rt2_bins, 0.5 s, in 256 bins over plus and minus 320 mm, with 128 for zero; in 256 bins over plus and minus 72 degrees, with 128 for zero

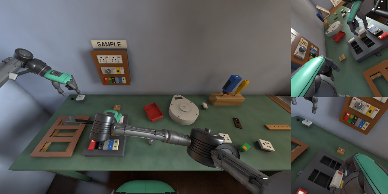R 378 186 102, 1 25 -97, 100 0 0, 25, tips 17 18 124, 14 72 125, 7 45 63, -10 43 56, -22 41 51. L 533 412 175, -1 -1 -100, -9 100 -1, 43, tips 15 -7 125, 15 -87 126, 6 -44 74, -10 -40 66, -22 -39 59. Base. Head 0 38. Camera 133 1 537, 72 0 -70, 0 -100 0

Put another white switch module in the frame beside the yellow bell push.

0 128 129 125 128 128 128 227 127 128 128 128 128 128 128 128 128 128 128 128 128 128 128 128 128 128 128 128 128 140 128 128 128 128 128 128 128 128 128 128 128 128 128 128 128 128 128 128 128 128
